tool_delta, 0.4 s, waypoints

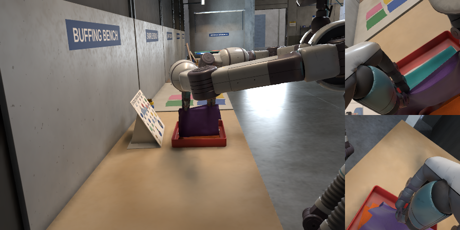R 203 366 1709, 1 100 1, -9 1 -100, 0, tips 22 51 151, 30 69 154, 6 67 153. L 58 389 1721, -1 100 0, -10 0 -100, 0, tips 21 -52 152, 30 -70 154, 6 -67 152. Base. Camera 586, -1 24 97, 100 5 0

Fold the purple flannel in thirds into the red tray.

R500515504500500500500t502513495i500491497m500499499 L500515503500500500500t502488495i499509496m500501499 B500500500
